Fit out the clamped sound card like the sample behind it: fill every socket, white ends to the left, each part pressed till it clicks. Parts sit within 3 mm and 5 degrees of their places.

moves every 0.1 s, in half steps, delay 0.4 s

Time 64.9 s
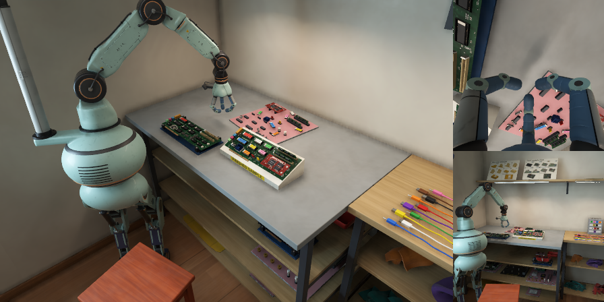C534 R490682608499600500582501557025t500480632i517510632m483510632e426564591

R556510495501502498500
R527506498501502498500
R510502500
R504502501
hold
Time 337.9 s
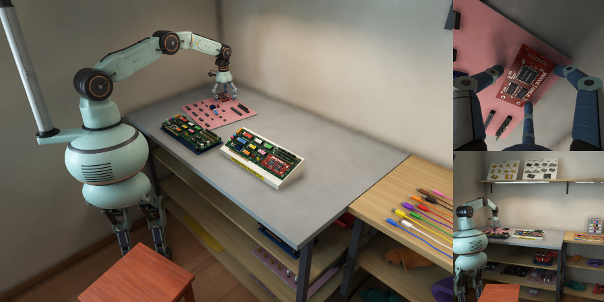C534 R488695680500600500587500549092t500446647i547527647m454527647e426602626

Rt500508497i494496498m506496498
Rt500503501i496498501m504498502
hold
hold
hold
R500484500
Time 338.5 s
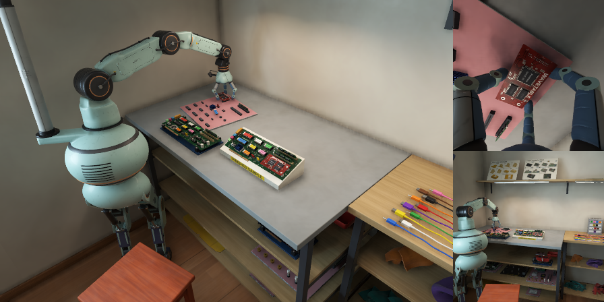C534 R488695680500600500587500549074t500455645i539523645m461523644e426602626

R500466500
R498448499
R498436493
R495434476
R491442456499498502500
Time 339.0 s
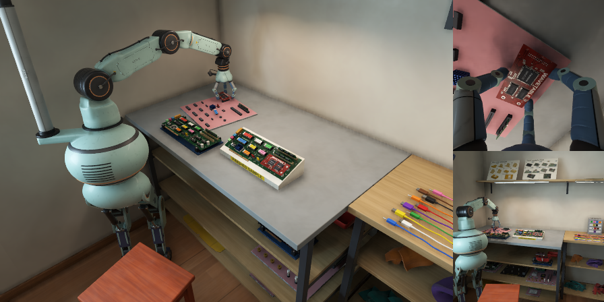C534 R488693680500600500587500549072t500455647i538523646m463522647e426601625

R483464422499496502500
R476484395500494500500
R471494378500494500500
R468498369499494502500
R469500367497494500500
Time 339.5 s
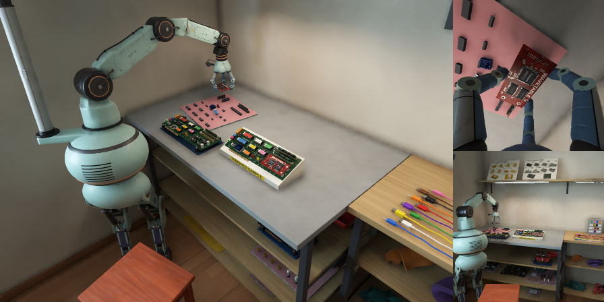C534 R486677673500600500587500550072t500455647i537523646m463522647e424587622

R469500367497494500500
R470500370499494502500
R471500368499494502500
R471500368499494502500
R469500367499494502500
